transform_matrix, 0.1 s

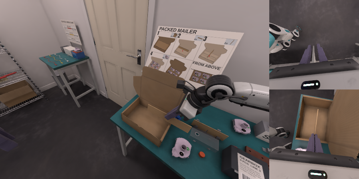R 447 -168 145, 24 32 -92, 80 -60 0, 2. L 280 400 240, 0 0 -100, 58 82 0, 25. Base. Head 0 39. Camera 156 1 562, 77 1 -64, 1 -100 0
right matrix: 0.553 0.799 0.236 0.447 0.732 -0.601 0.320 -0.168 0.398 -0.004 -0.917 0.145; gripper: 0.002
left matrix: -0.818 0.576 -0.001 0.280 0.576 0.818 0.002 0.400 0.002 0.001 -1.000 0.240; gripper: 0.025
base: 0.000 0.000 0.000
head: 0.008 0.689

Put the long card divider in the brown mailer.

right matrix: 0.551 0.798 0.243 0.482 0.729 -0.602 0.325 -0.121 0.406 -0.001 -0.914 0.140; gripper: 0.000
left matrix: -0.818 0.576 -0.001 0.280 0.576 0.818 0.001 0.400 0.001 0.000 -1.000 0.240
